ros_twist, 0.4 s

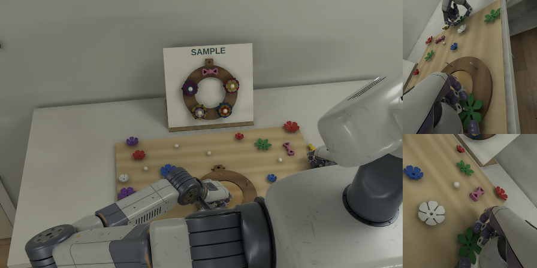R 490 -210 6, 0 0 -100, 94 35 0, 29, tips 16 17 107, 16 77 108, 6 44 75, -10 40 66, -21 39 59. L 387 144 17, 0 0 -100, -50 87 0, 21, tips 16 -21 106, 17 -71 108, 6 -44 71, -10 -40 63, -21 -40 57. Base. Camera -257 317 1006, 69 -13 -71, -16 -99 3

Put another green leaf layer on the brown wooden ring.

right_twist: {linear: {x: 0.000, y: 0.000, z: 0.000}, angular: {x: 0.00, y: 0.00, z: 0.00}}
right_gripper: {position: 0.029}
right_thumb: {thumb_x: 0.000, thumb_y: 0.000, thumb_z: 0.000}
right_index: {index_x: 0.000, index_y: 0.000, index_z: 0.000}
right_middle: {middle_x: 0.000, middle_y: 0.000, middle_z: 0.000}
right_ring: {ring_x: 0.000, ring_y: 0.000, ring_z: 0.000}
right_little: {little_x: 0.000, little_y: 0.000, little_z: 0.000}
left_twist: {linear: {x: -0.001, y: -0.001, z: -0.001}, angular: {x: 0.00, y: 0.00, z: 0.00}}
left_gripper: {position: 0.020}
left_thumb: {thumb_x: 0.000, thumb_y: 0.000, thumb_z: 0.000}
left_index: {index_x: 0.000, index_y: 0.000, index_z: 0.000}
left_middle: {middle_x: 0.000, middle_y: 0.000, middle_z: 0.000}
left_ring: {ring_x: 0.000, ring_y: 0.000, ring_z: 0.000}
left_little: {little_x: 0.000, little_y: 0.000, little_z: 0.000}
cmd_vel: {linear: {x: 0.000, y: 0.000}, angular: {z: 0.000}}
